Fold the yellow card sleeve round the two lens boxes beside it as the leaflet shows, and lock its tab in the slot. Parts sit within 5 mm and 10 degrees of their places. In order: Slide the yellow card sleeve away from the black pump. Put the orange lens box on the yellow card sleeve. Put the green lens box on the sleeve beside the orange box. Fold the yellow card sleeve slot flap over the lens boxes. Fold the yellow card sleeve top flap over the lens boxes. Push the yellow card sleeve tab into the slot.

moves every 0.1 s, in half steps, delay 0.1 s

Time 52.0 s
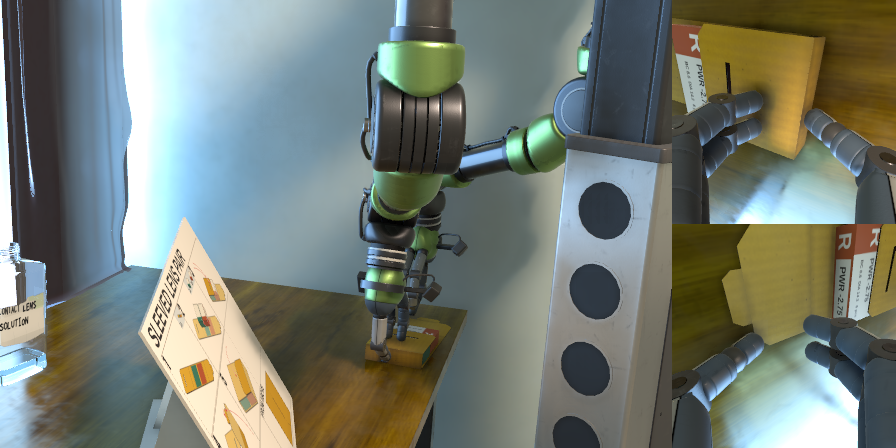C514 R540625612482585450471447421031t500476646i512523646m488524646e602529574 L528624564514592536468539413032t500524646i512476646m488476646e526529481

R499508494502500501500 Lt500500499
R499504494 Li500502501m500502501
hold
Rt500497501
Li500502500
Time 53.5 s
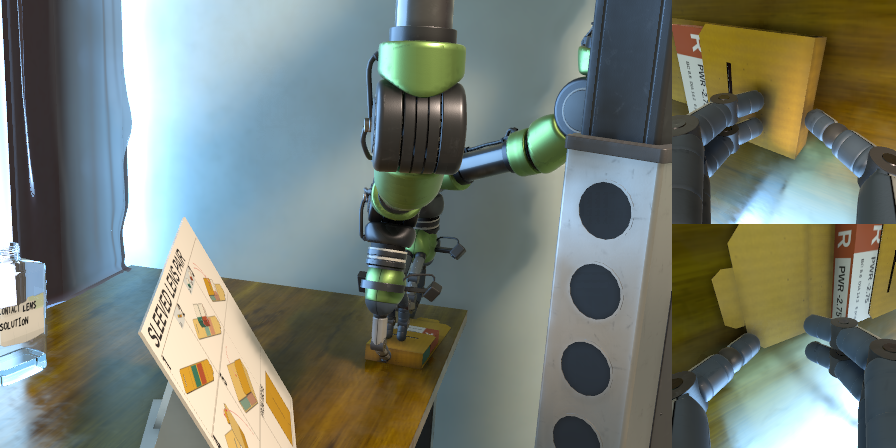C514 R539625610482585451471448420034t500472646i512523646m488524646e602529573 L528624564514592537469539414032t500525645i512477647m488477647e526529481

R499486494t500501501 Lm500501500
R499478494t500503500
R498474492t500504499
R498470489t500506499
R497470486t500507499
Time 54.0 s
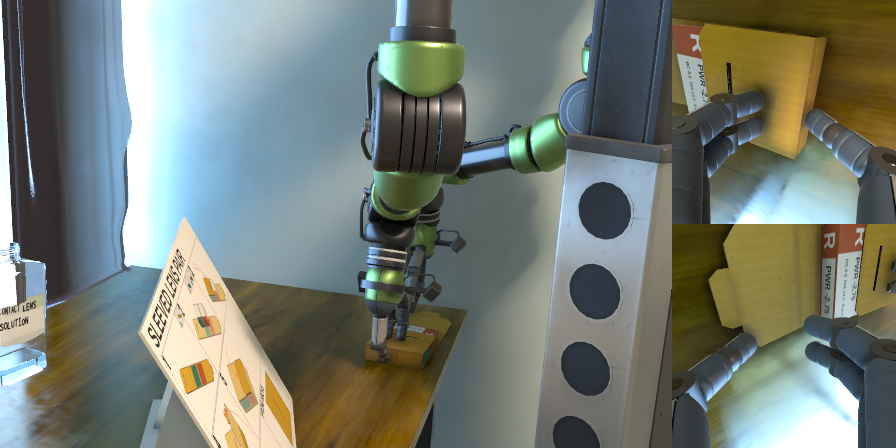C514 R538621609482585451471448420036t500470647i512523646m488524646e604529572 L528624564513592537468539414032t500525645i512477646m488477646e526529481

R496472481t500508498
R492474476t500509498
R491474470t500509498
R490478467t500508498 Lt500499500
R490482465t500506499
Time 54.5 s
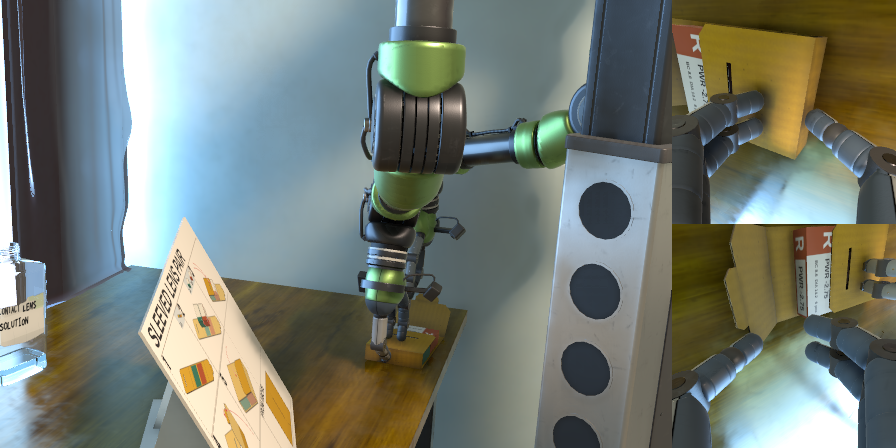C514 R537614606482586451471448420030t500476645i512523646m488524646e607529570 L528624564513592537469539414032t500525645i512477646m488477646e526529481

R490486465
R489488466t500500501
R491492470t500498501 Lt500499500
R493496474t500497501 Lt500499501
Rt500496501
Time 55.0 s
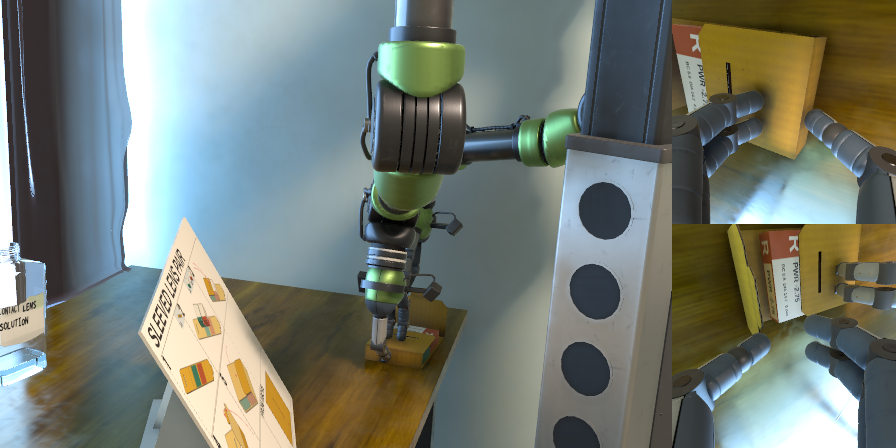C514 R535611599482585451471448420026t500481644i512523646m488524646e609529568 L528624564513592537469539414032t500525645i512476646m488476646e526529481

R501498496500500500500t500495501
R510488514507500497500t500495501
R521480530516500494500t500495501 Li500502500
R531484540523500491500t500496501
R541496539528500490500t500499500 Lt500500499
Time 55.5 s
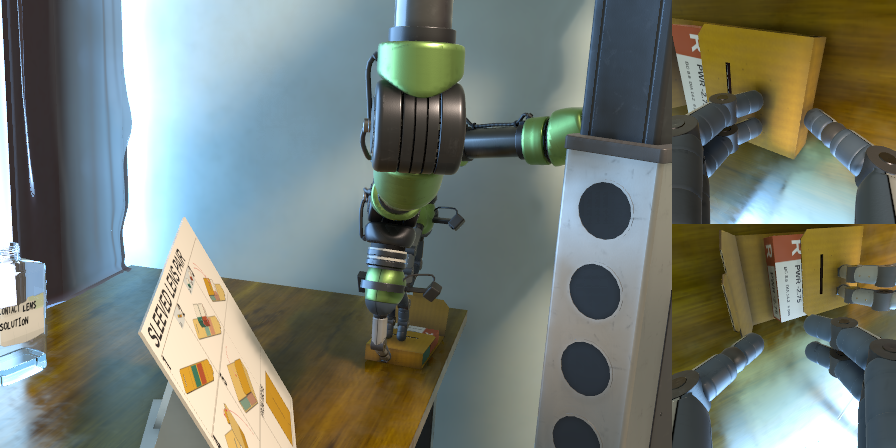C514 R536609601484588456470453417031t500475645i512523646m488524646e611529567 L528624564513592537468539413032t500524646i512476647m488476646e526529481

R551512531528500490500
R552520522528500490500t500501500 Lm500502501
R537518512519500493500
hold
hold
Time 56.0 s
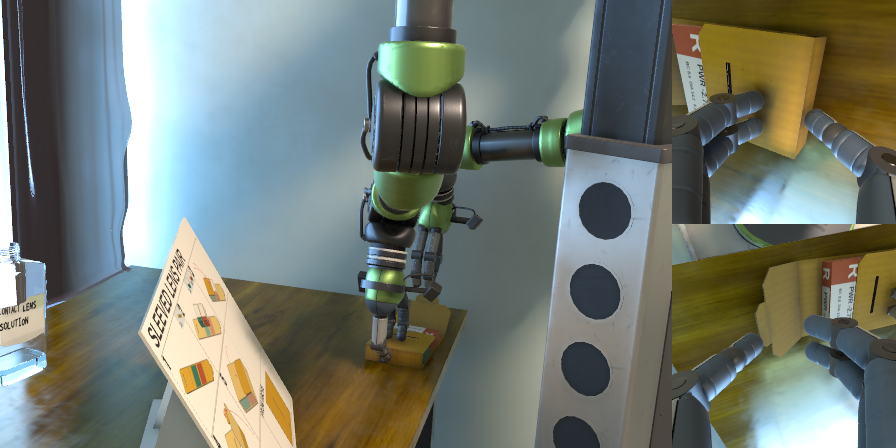C514 R546611607490596473467472410031t500475646i512523646m488524646e616529564 L528624564513592537469539414032t500525645i512476647m488476647e526529481

R501500498503500499500 Li500502500
Lm500502500
hold
R500500500
R500506500
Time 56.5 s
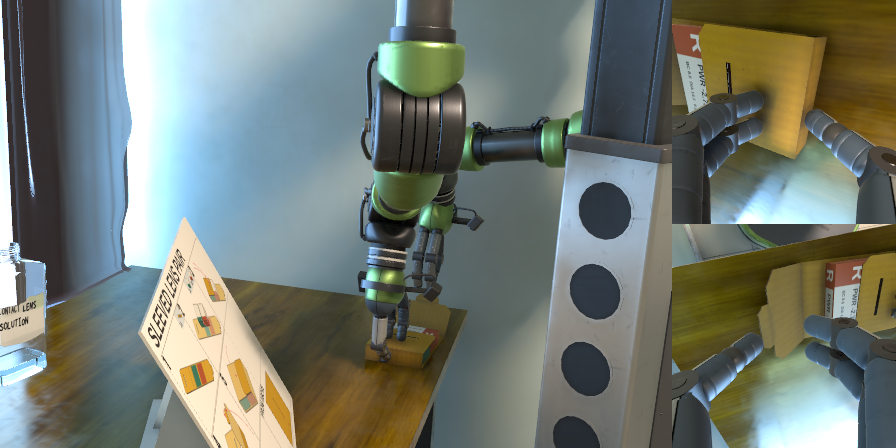C514 R546611607491596475467473410031t500475646i512523646m488524646e617529563 L528624564513592537468539414032t500525645i512476647m488476647e526529481

R500512500
R501514496 Li500503500
R497512493
R498508492 Lt500499500
R497506493
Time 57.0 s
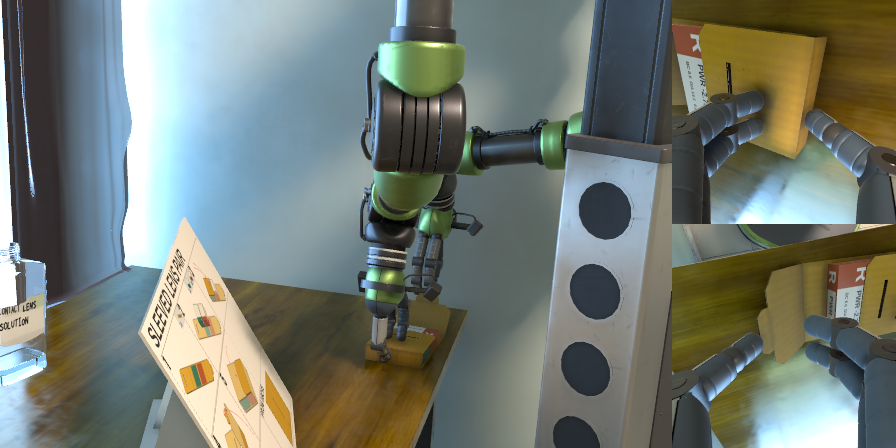C514 R546614606491596475467473410031t500475646i512523646m488524646e617529564 L528624564513592537469539414032t500525645i512476647m488476647e526529481

R496498488
R495492482
R494490480
R494492480 Lm500502500
R495498482
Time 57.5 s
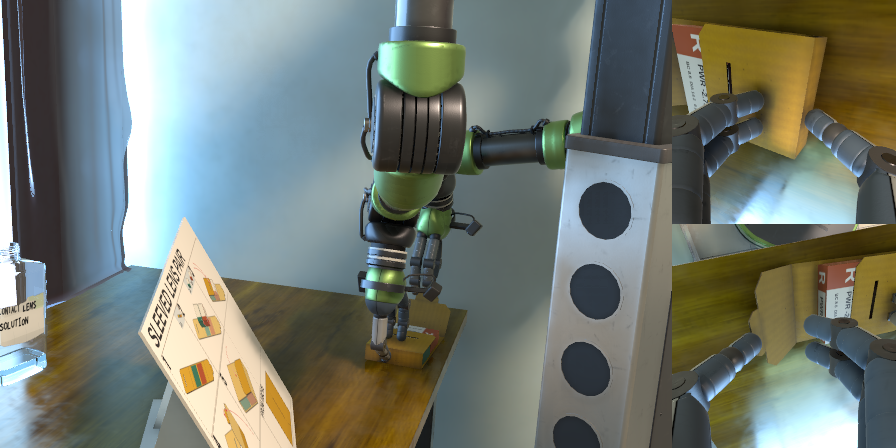C514 R545613604491596475467473409033t500474646i512523646m488524646e617529564 L528624564513592537469539414032t500525646i512476647m488476647e526529481

R496502488500500500500t500503499
R497508493501500498500
R499512497
R501518503t500502500
R503520507503500499500 Lt500499499
